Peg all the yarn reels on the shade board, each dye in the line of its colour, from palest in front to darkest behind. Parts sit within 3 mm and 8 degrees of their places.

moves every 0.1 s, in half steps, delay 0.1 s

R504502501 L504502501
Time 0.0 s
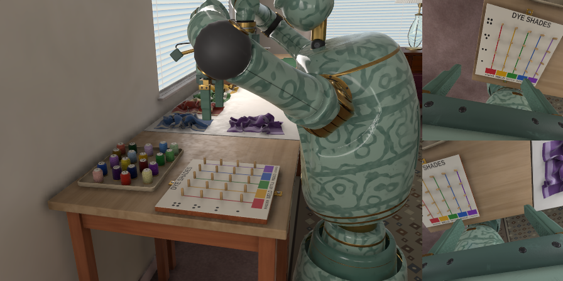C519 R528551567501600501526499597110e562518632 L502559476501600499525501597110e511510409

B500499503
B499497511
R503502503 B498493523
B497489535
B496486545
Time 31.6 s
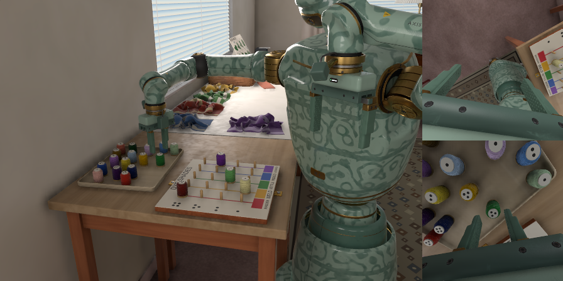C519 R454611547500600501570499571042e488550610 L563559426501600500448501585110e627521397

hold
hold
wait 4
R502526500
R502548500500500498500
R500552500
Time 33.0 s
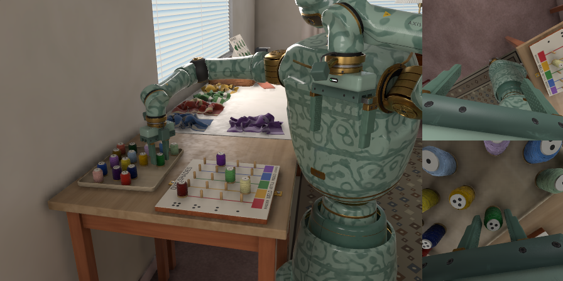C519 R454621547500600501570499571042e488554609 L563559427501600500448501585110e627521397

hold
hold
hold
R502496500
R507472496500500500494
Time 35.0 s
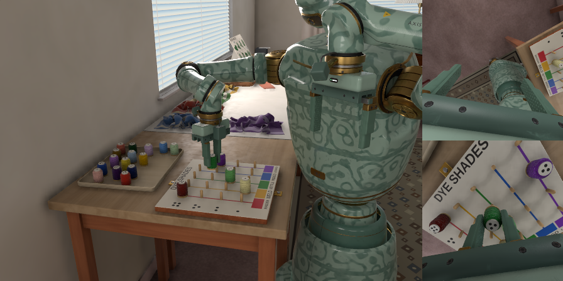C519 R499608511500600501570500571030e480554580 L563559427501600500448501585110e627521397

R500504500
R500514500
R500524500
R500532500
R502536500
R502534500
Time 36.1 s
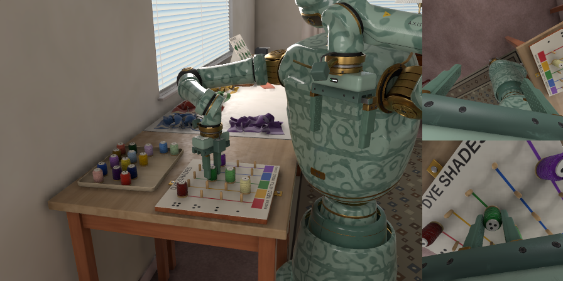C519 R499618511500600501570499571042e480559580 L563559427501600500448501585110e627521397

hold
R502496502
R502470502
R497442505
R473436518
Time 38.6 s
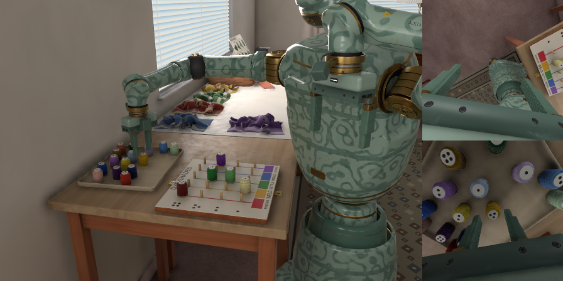C519 R440616549500600501570499571042e485552603 L563559427501600500448501585110e627521397

R500538500
R502522500
hold
hold
R500502502500500500483
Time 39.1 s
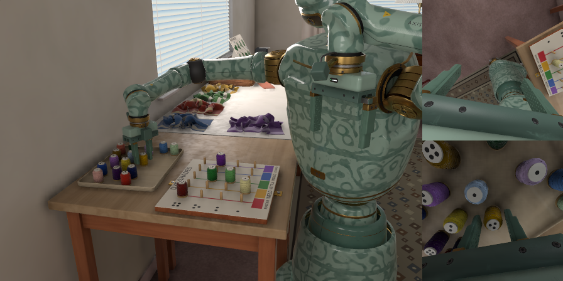C519 R440621548500600501570499571042e485554603 L563559427501600500448501585110e627521397

hold
hold
hold
R502496500
R503470497500500500495
R512442489
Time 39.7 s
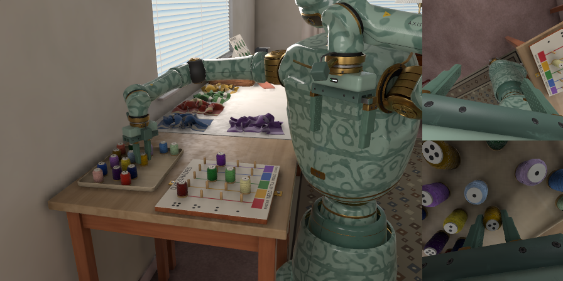C519 R440620549500600501570499571030e485553603 L563559427501600500448501585110e627521397

R535434470
R558442447
R573462431500500500500
R580476426
R582488425
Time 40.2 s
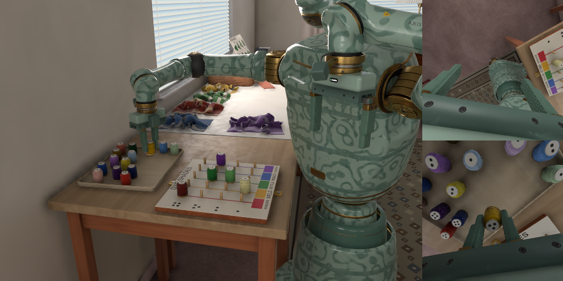C519 R452606537499600501570500571030e484548600 L563559426501600500448501585110e627521397

R582496423
R584500423
R583502421
R582502423
R582504423
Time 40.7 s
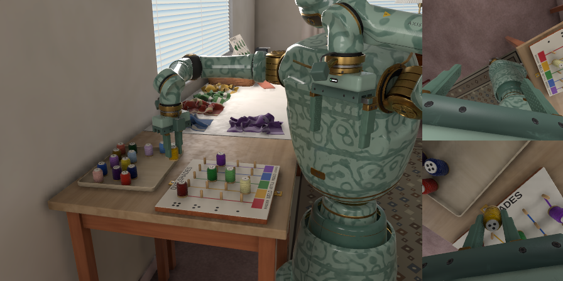C519 R476605515499600501570500571030e480549586 L563559427501600500448501585110e627521397

R582506423
R580508426
R567516439
R548520457
R526516478
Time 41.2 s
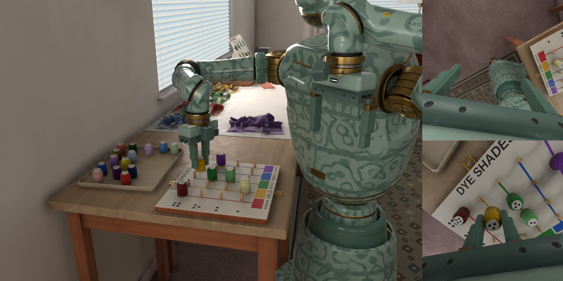C519 R493607499499600501570500571030e479552568 L563559426501600500448501585110e627521397

hold
R500502500
hold
R500504500
R500514500
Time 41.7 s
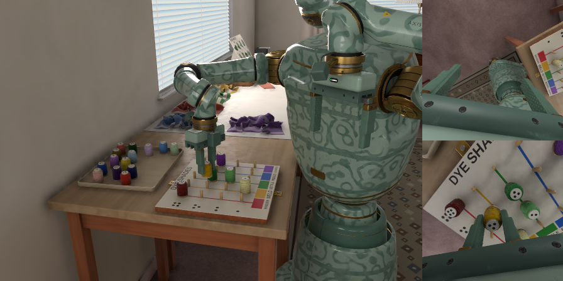C519 R495608497500600501570500571030e480553567 L563559426501600500448501585110e627521397

R500526500
R500534500
R502538500
R502534502
R500528500
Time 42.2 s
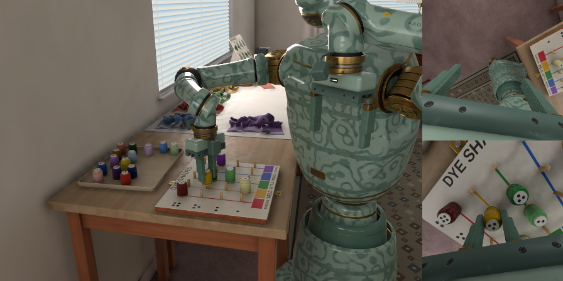C519 R495616497500600501570500571030e480557567 L563559427501600500448501585110e627521397

R500518500
R500510500500500500512
Re500504500
hold
hold
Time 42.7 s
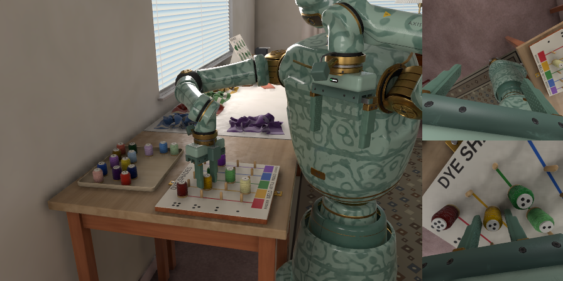C519 R495618497500600501570499571042e480559567 L563559426501600500448501585110e627521397

R500496502
R502470502
R498444502
R475436507
R448446513
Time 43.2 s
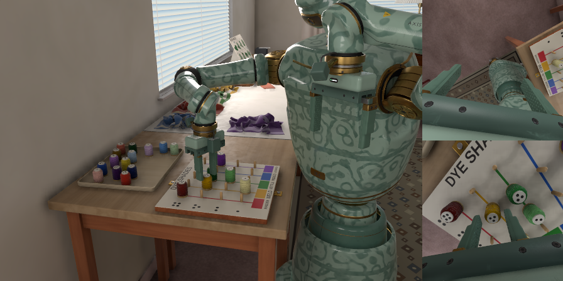C519 R491607498500600501570500571042e480554568 L563559426501600500448501585110e627521397

R420470519502504502500
R405490524505508503500
R397500526505510505500
R399502526505512505500
R399502524506514507500
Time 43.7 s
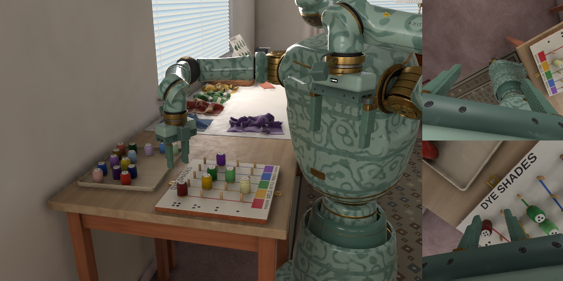C519 R466605504497600505576499565042e479548573 L563559427501600500448501585110e627521397

R397502524506514507500
R395502524506514507500
R397502526506514507500
R399502526508514507500
R403506523507514505500
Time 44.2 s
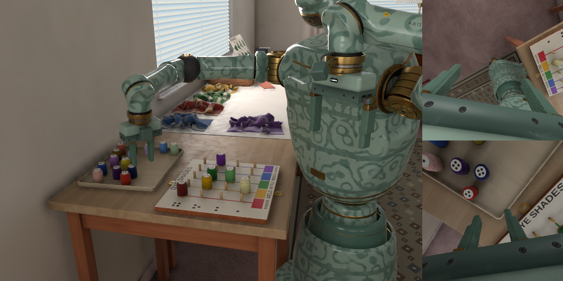C519 R439605510494599511584499555042e479546567 L563559427501600500448501585110e627521397

R432524517505512505500
R465542509505508505500
R488536503503504503500
hold
hold
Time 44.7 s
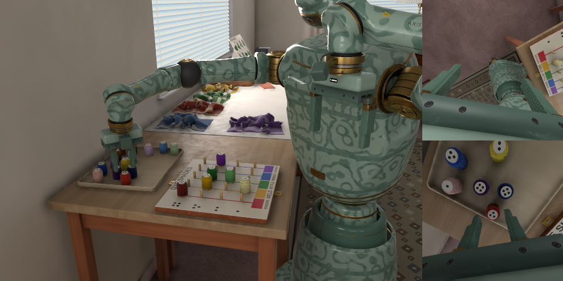C519 R432610512492599514586500550042e480549561 L563559426501600500448501585110e627521397

hold
R500526502
R500548502
R500550502
R500538500
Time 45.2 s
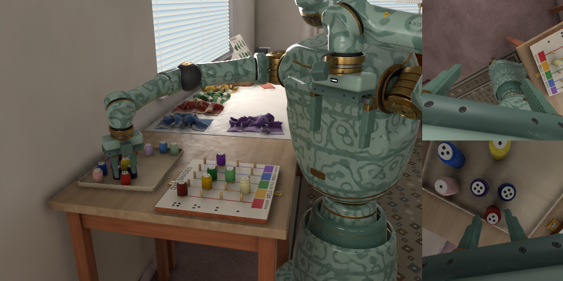C519 R432617512492599514586500551042e480553561 L563559426501600500448501585110e627521397

R500522500500500502500
hold
hold
R502500500500500500483
hold
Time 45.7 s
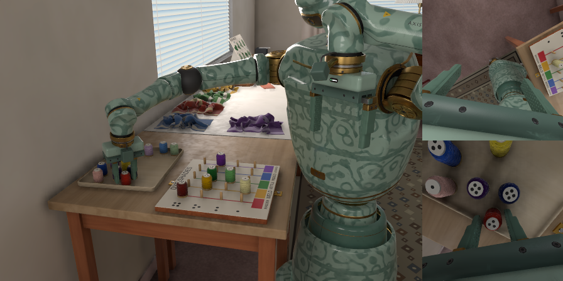C519 R432620512492599514586500551030e481554560 L563559427501600500448501585110e627521397

hold
R500502502
R500496502500500500494
R506470499
R515442493
R543434481e497464515
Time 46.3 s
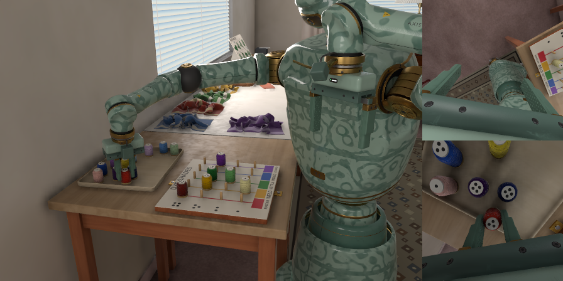C519 R433614511491599514586500551030e480551561 L563559426501600500448501585110e627521397

R573444468
R593462458
R602476452
R604488451
R604496451
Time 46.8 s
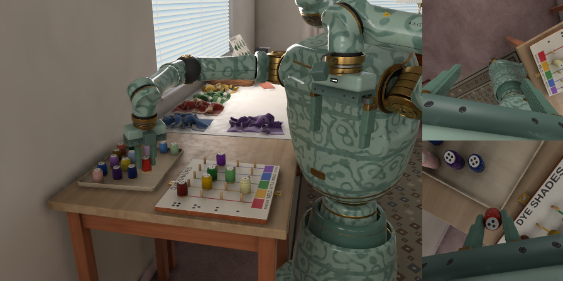C519 R458604500491599514586501550030e480546562 L563559426501600500448501585110e627521397

R606502449
R606504449
R608506450
R603510454e512514450
R584518462
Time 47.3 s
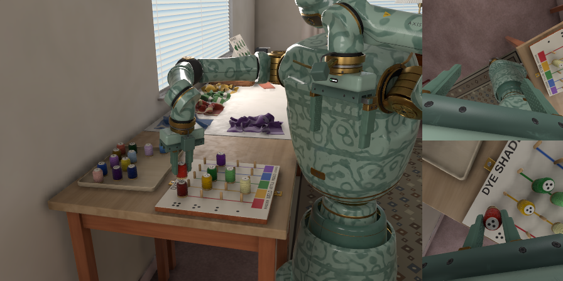C519 R483605488491599514586500550030e482548552 L563559426501600500448501585110e627521397

R559522471
R534518485
hold
hold
hold
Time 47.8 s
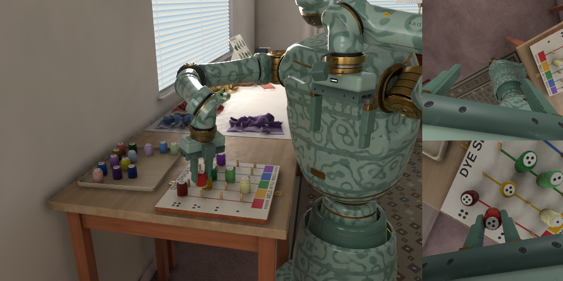C519 R491608484492599514586500550030e484550548 L563559427501600500448501585110e627520397

hold
R500512500
R500524500
R500534500
R500534500
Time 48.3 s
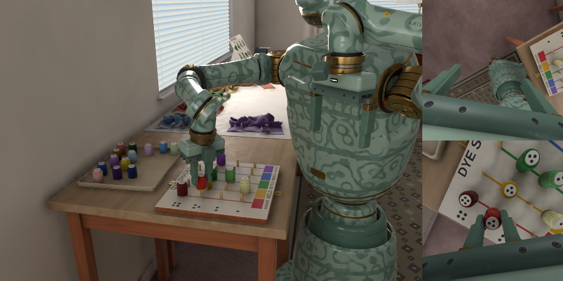C519 R491612484492599514586500551030e484553547 L563559426501600500448501585110e627521397

R500532502
R500526502
R500518500
R500510500500500500513
hold
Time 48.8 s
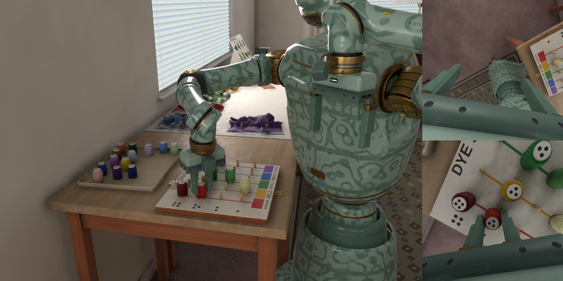C519 R491617484492599514586500551041e484556547 L563559427501600500448501585110e627520397

hold
hold
R502496502
R502470502
R497442505
R474438520
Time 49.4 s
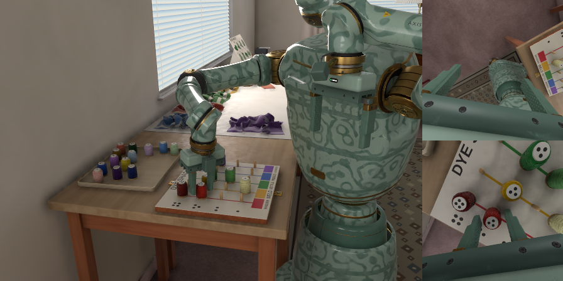C519 R491613484492599514586500551043e484552548 L563559426501600500448501585110e627521397

R447452540
R426476555498492498500e483480565
R413492563496484499500e485490575
R410502566495478497500e488494578
R412500566495474497500e493492571
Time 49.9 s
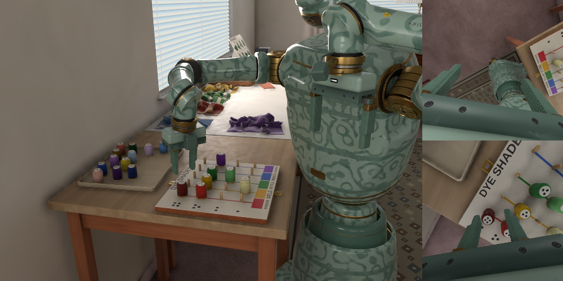C519 R472605498492599511581500559043e480547564 L563559427501600500448501585110e627521397

R411502564495472495500
R407500565495472495500
R410502566495474495500
R412500566495474495500
R412502566495472495500
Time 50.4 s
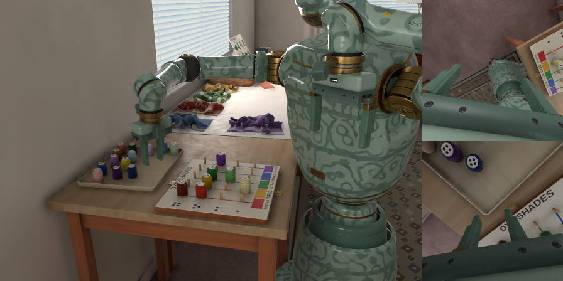C519 R448605515496600504565499576043e479547578 L563559427501600500448501585110e627521397

R417506561495472495500
R442526543497478497500
R472544520497482497500
R493536506
hold
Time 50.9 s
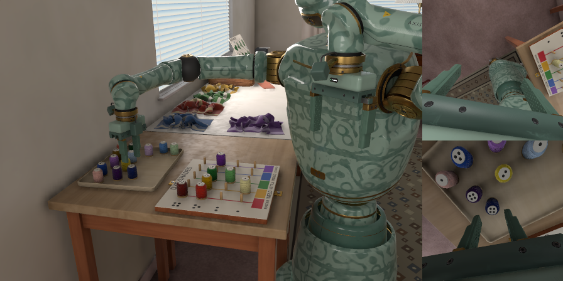C519 R435611524500600501550499587043e479549580 L563559426501600500448501585110e627521397

hold
hold
R500526500
R500548500
R500552500
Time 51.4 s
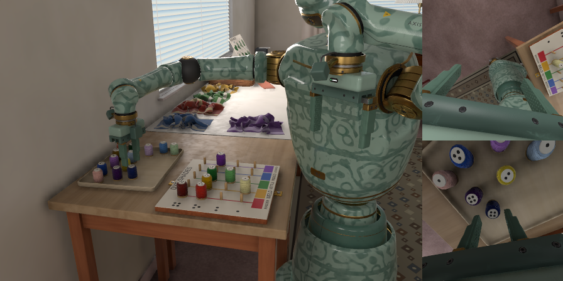C519 R435614524500600501550499587043e480552579 L563559427501600500448501585110e627521397

R500538500
R500522502
hold
hold
R502502500500500500483
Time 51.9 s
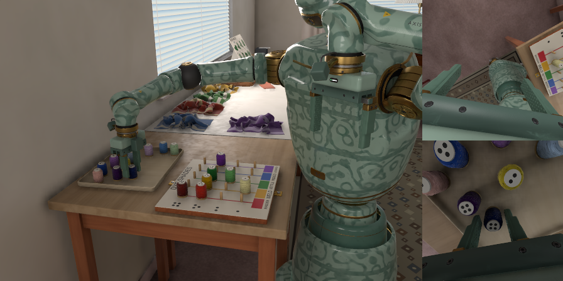C519 R435621524500600501550499587043e480554579 L563559427501600500448501585110e627521397

hold
hold
hold
R502496502500500500495
R507472503
R519446502
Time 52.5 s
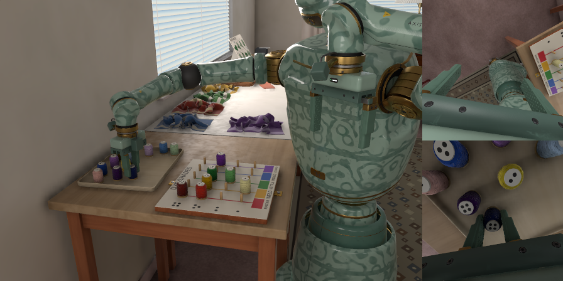C519 R435618524500600501550499587030e480553580 L563559426501600500448501585110e627521397

R552442503
R585454506
R604472510
R610484509
R614494508
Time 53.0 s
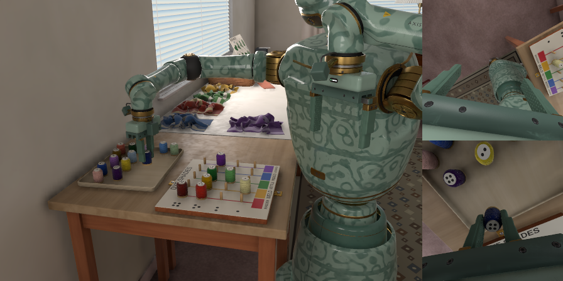C519 R456608526499600501550500587030e482548592 L563559427501600500448501585110e627521397

R614498508
R612502509
R610504509
R596506508
R573508505
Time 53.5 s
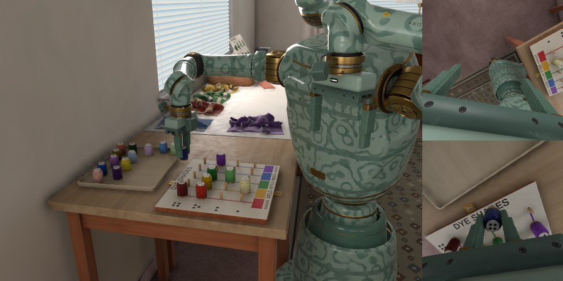C519 R481607528499600500550500587030e484549600 L563559427501600500448501585110e627521397

R542506503
R516504501
R504502501500500500500
hold
hold
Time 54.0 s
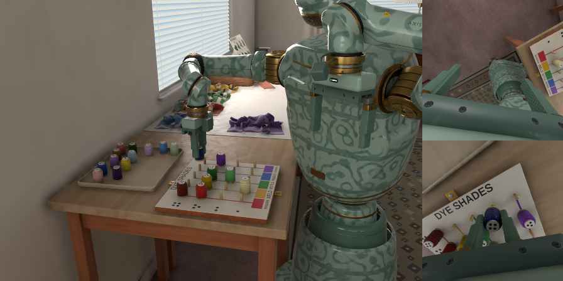C519 R489608528500600501550500587030e484549600 L563559427501600500448501585110e627521397

R500514500
R500526500
R500534500
R500536500
R500534500
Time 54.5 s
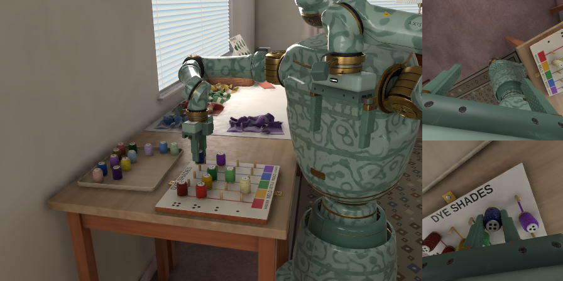C519 R489613528500600501550500587030e484552599 L563559427501600500448501585110e627521397

R500528500
R500518500
R500510500500500500513
hold
hold
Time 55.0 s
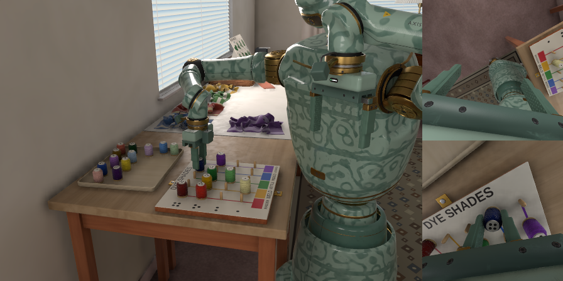C519 R489618528500600501550499587043e484554599 L563559427501600500448501585110e627521397

hold
R502496500
R502472500
R498446500
R475438507
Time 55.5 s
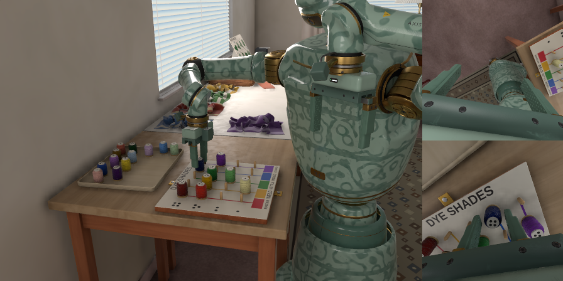C519 R488612528500600501550500587043e484551599 L563559426501600500448501585110e627521397

R450446513
R422468517
R406490518
R397500518
R396502520
